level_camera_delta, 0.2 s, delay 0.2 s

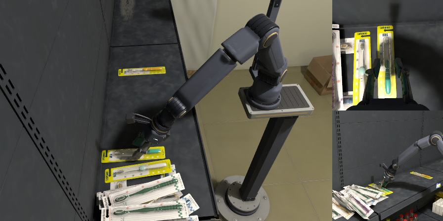R -99 739 520, -56 83 -5, -9 0 100, 39. Camera 769, 0 73 68, 100 0 0

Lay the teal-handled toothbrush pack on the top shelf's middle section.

R497505501500499500500
